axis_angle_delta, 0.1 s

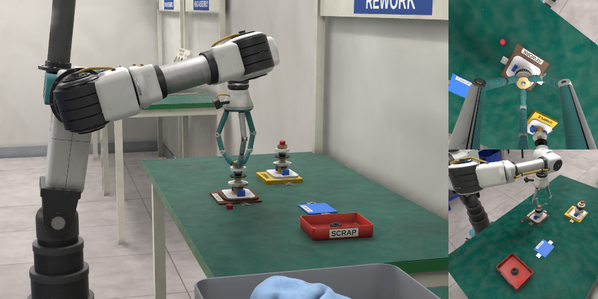R 511 186 107, 0 0 -100, 2 100 0, 26, tips 0 -19 199, 17 9 199, -16 9 199. Camera -47 -1779 533, 25 95 -19, 97 -26 0

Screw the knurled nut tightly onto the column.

position: 0.0 0.0 0.0; rotation: 0.00 0.00 1.00 30.1; gripper: 2.8; thumb: 0.0 -0.2 0.0; index: 0.1 0.0 0.0; middle: -0.1 0.1 0.0
